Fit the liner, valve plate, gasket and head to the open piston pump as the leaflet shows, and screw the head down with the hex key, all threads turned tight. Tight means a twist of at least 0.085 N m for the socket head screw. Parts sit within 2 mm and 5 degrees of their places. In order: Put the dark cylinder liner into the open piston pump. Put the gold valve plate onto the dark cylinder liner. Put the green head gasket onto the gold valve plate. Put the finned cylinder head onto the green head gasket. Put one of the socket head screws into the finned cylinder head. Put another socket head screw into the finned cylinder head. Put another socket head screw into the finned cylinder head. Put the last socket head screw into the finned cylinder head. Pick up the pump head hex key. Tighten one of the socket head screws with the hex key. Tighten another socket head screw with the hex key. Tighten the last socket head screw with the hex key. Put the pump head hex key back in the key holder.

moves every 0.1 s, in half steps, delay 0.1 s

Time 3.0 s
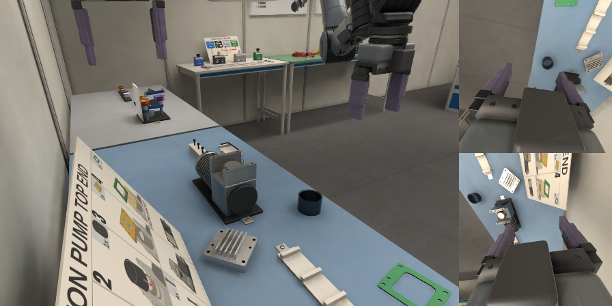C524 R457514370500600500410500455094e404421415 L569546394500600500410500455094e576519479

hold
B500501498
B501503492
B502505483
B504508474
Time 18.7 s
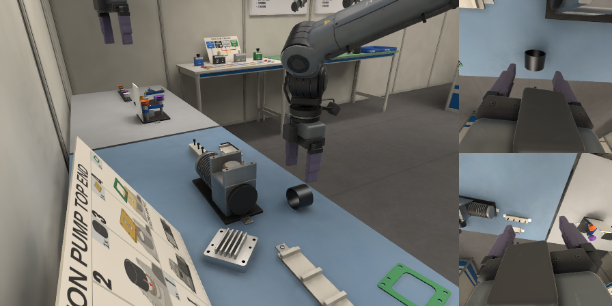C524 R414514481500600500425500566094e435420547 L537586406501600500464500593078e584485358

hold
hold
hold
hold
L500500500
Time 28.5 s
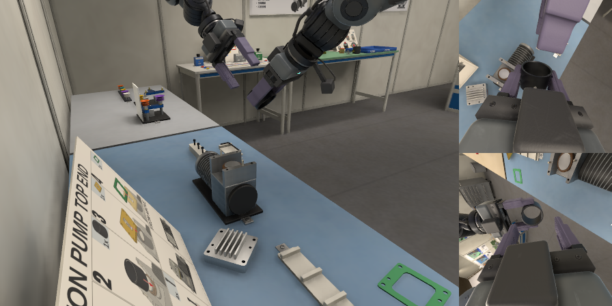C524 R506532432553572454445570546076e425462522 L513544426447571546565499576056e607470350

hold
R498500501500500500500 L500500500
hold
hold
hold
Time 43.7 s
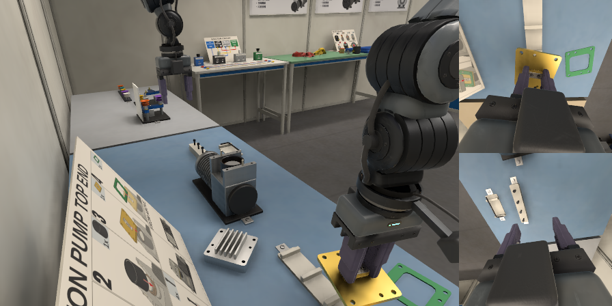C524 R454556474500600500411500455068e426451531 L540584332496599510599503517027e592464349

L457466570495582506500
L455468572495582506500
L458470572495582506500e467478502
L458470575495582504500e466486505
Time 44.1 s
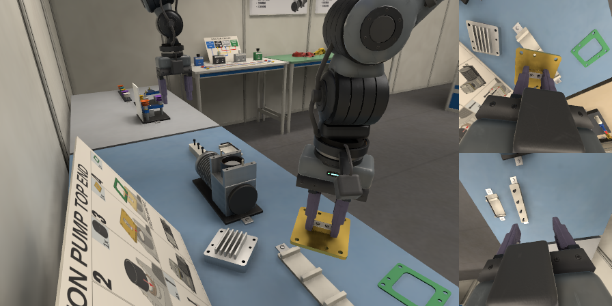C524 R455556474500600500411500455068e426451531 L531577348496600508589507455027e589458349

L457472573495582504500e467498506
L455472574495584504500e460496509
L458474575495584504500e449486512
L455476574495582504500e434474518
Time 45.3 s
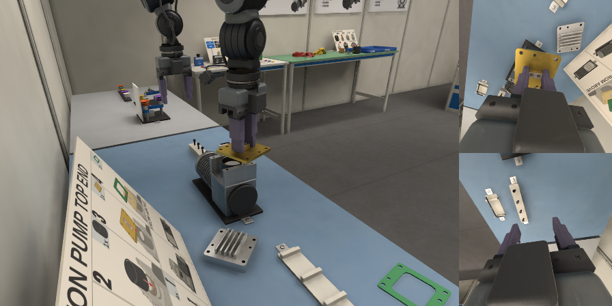C524 R454556474500600500411500455068e425451531 L502563397500600502428501431027e550447364

L483508527497534500500e478516521
L493506510498516501500
L500502503
hold
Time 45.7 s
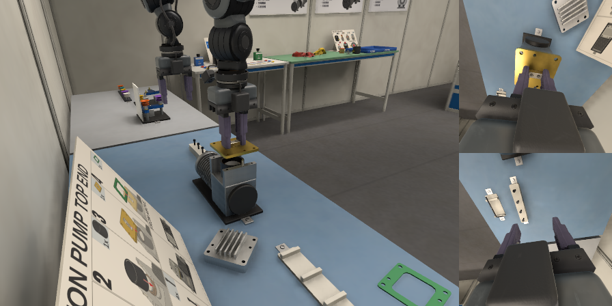C524 R454557474500600500411500455068e426451531 L497565404500600500411500455027e544449369

hold
hold
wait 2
L498502504
L496506508
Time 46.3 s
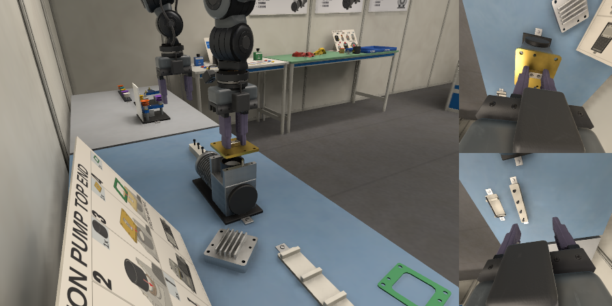C524 R455556474500600500411500455068e426451531 L497565404500600500411500455027e544449369

L495510511502502499500
L497514512
L497516510501500502500
L497514507
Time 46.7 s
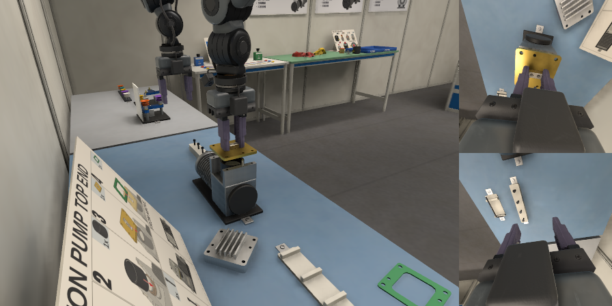C524 R454556474500600500411500455068e426451531 L497568407500600501410500455027e542451371

L498512501
L500512500
L500514500
L500514500
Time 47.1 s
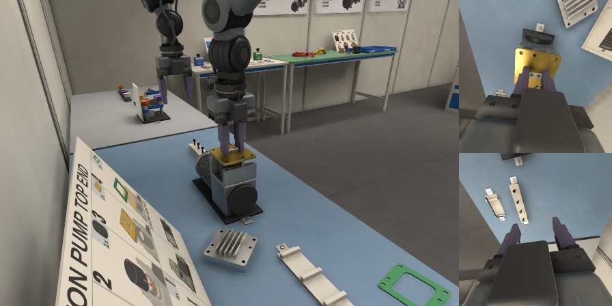C524 R454556474500600500411500455068e426451531 L496571407500600501411500455027e542454371

L500514500
L500512500
L500508500
L499506498e505514496
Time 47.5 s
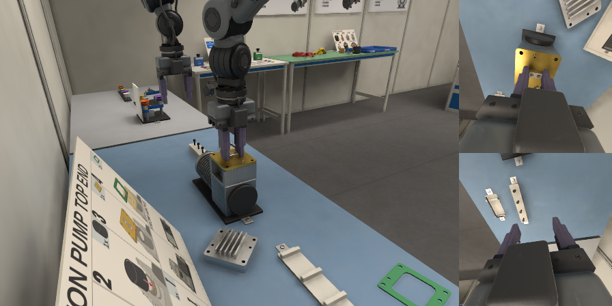C524 R455556474500600500411500455068e426451531 L496574407499600501411500455027e541456372

Le506512495
hold
hold
hold
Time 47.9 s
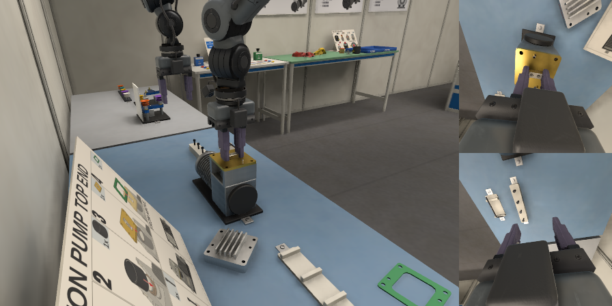C524 R454556474500600500411500455068e426451531 L496574407500600501411500455027e542457372

L500502500500500500514
hold
hold
hold
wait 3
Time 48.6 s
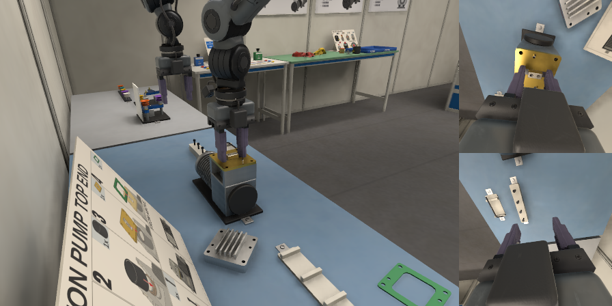C524 R454556474500600500411500455068e426451531 L496574407500600501411500455041e542458372

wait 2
L502492499
L503482498500496500500
L513472488500486500500
L529466475500476500495
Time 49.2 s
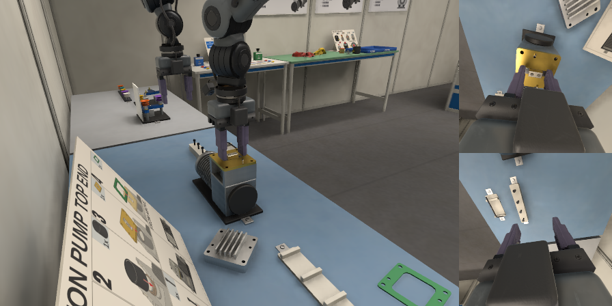C524 R454556474500600500411500455068e426451531 L497573407499600501411500454041e543456371

L550472457499464498500
L566486445499456498500
L577500440500450500500
L581512434500448500500
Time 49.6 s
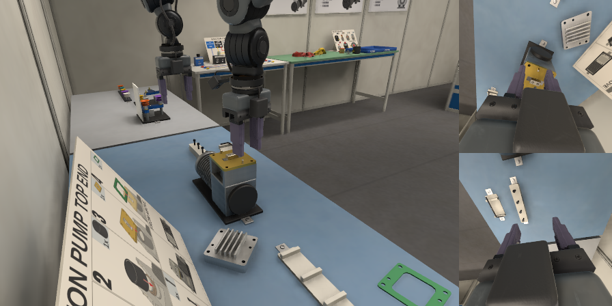C524 R454556474500600500411500455068e426451531 L507567398500600501426500433041e554453362

L581520434502448499500
L580524437502448499500
L580526437499448498500
L579528436499448498500e600528478
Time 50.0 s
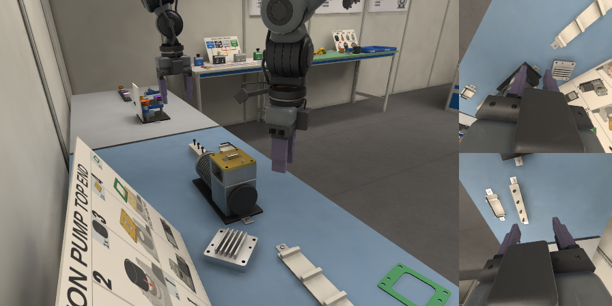C524 R454556474500600500411500455068e426451531 L525571384500600501458501409036e574455352

L578532437500448500500e604532484
L579534436500446500500e593522492
L576536438500448500500
L576540438499448498500
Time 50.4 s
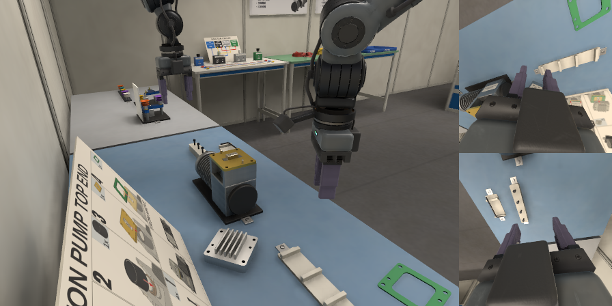C524 R455556474500600500411500455068e426451531 L542577370500600501498501400036e596461348

L574544439499448498500
L571546441498448501500
L566548448498450501500
L556550455500456500500
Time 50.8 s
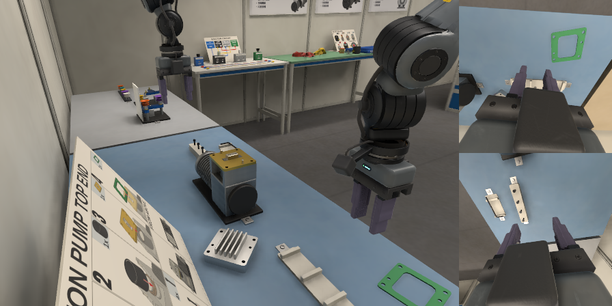C524 R454556474500600500411500455068e426451531 L559587357500600500537500407036e611465349

L538542468500466500500
L523530481500478500500
L510516493500490500500
hold
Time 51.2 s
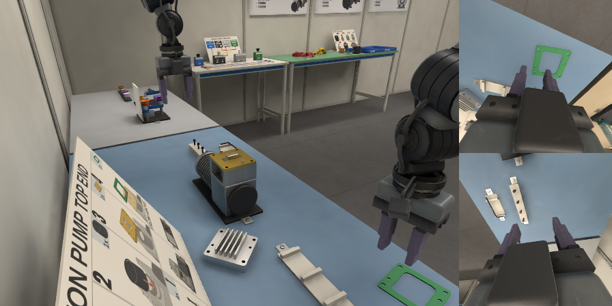C524 R455556474500600500411500455068e426451531 L568596349500600501560500420036e616469351

hold
L500500500
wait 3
L500512500
L500528500
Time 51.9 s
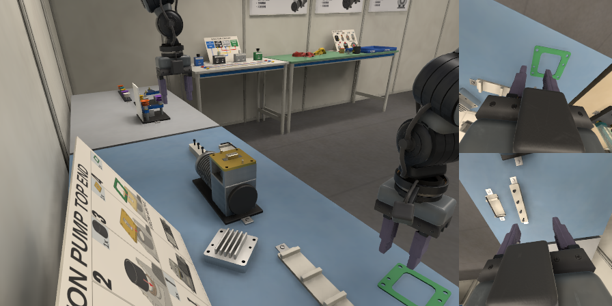C524 R454556474500600500411500455068e426451531 L568597349500600500561500421036e616470351

L501542502e477522502
L500546500
L500538500498500501500
L498528501e496524508
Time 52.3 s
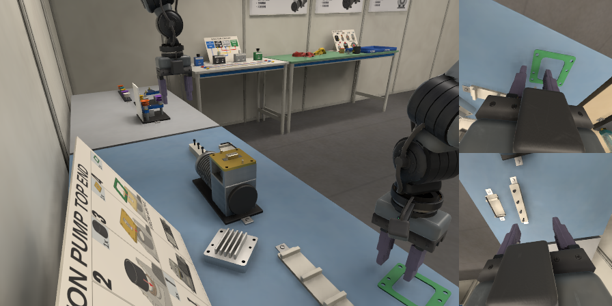C524 R454557474500600500411500455068e426451531 L568605349500600501561500421036e611474352

L500518500e503520508
L500508500e504510505
Le502506503
L500504500
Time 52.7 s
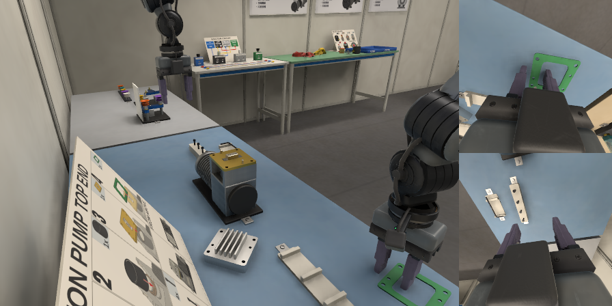C524 R454556474500600500411500455068e426451531 L568609349500600500561500421036e611478353

hold
hold
L500502500500500500464
hold
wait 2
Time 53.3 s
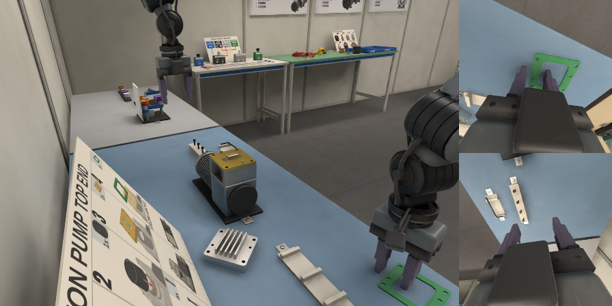C524 R455557474500600500411500455068e426451531 L568609349500600500561500421036e612478353

hold
L500502500
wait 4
L498494501
L498482504
